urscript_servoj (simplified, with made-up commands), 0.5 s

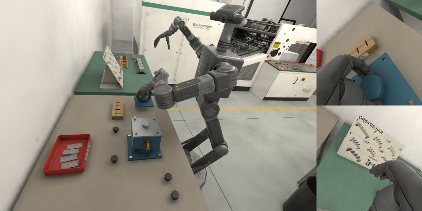R joints 122 91 -84 125 -89 91 -146, 333 -387 364, 0 0 -100, 100 0 0, 96, tips 15 -12 123, 21 106 124, 4 106 125, -13 107 122, -28 104 102. L joints 69 17 -90 109 33 -98 101, 424 3 74, 0 0 -100, -98 -21 0, 46, tips 15 -15 124, 24 -76 125, 6 -76 125, -10 -42 56, -22 -41 51. Torso joints 391. Base. Camera 373 945 641, -5 -84 -54, -99 -2 13
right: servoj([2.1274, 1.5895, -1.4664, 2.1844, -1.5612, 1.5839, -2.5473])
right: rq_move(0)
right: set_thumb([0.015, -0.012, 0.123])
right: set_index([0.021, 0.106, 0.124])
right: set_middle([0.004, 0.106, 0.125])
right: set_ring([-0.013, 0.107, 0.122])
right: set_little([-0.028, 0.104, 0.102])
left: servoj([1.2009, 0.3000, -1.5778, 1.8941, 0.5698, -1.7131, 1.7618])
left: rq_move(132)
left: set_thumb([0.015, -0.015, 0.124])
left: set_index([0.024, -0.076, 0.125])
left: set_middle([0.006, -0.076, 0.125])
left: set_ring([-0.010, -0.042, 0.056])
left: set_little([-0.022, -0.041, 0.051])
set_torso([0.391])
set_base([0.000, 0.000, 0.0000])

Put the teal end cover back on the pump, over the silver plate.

right: servoj([2.1271, 1.5924, -1.4657, 2.1826, -1.5606, 1.5835, -2.5518])
left: servoj([1.3848, 0.7885, -1.3832, 2.2720, 0.8576, -1.7390, 1.5831])
left: rq_move(171)
left: set_thumb([0.016, -0.036, 0.121])
left: set_index([0.023, -0.065, 0.123])
left: set_middle([0.006, -0.066, 0.122])
left: set_little([-0.021, -0.041, 0.051])
set_base([0.000, 0.000, 0.0001])
